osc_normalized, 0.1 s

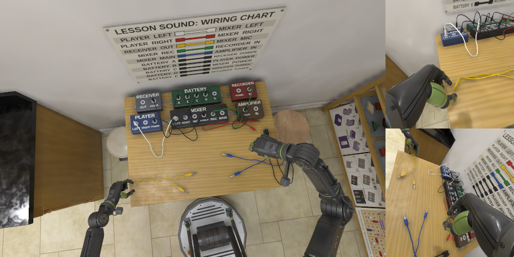R 496 -231 1087, 0 1 -100, 65 76 1, 8, tips 15 30 124, 15 63 125, 7 44 75, -10 40 66, -21 39 60. L 471 361 848, -2 -50 -87, -100 2 1, 14, tips 15 -27 124, 16 -68 125, 7 -43 70, -10 -41 62, -21 -39 57. Base. Camera 464 43 1965, 21 -4 -98, -22 -98 0

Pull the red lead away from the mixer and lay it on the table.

[0.007, 0.001, 0.014, 0.000, 0.000, 0.000, 0.91, 0.007, 0.007, 0.000, 0.009, -0.020, -0.005, -0.006, 0.000, -0.007, 0.000, 0.000, 0.000, -0.001, 0.000, -0.007, -0.003, 0.019, 0.037, 0.000, 0.000, 0.000, 0.56, -0.001, -0.007, 0.002, 0.000, 0.000, 0.000, 0.000, 0.000, 0.000, 0.000, 0.000, 0.000, 0.000, 0.000, 0.000, 0.000, 0.000, 0.000]
